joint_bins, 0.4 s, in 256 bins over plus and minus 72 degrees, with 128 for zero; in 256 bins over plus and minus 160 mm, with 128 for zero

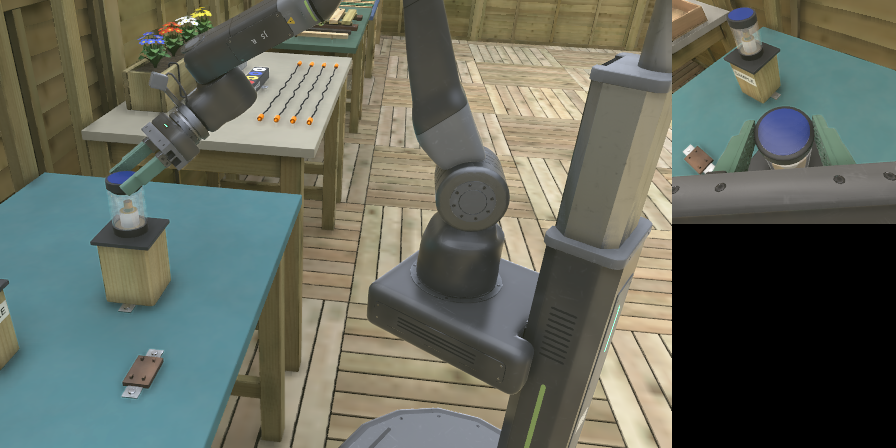R joints -32 28 91 74 34 85, 484 383 221, 27 79 -55, 95 -32 0, 56. Torso joints 416. Base. Camera -322 853 628, 54 -69 -48, -77 -63 4

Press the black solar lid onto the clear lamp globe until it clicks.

129 130 129 131 128 124 112 128 128 128 128
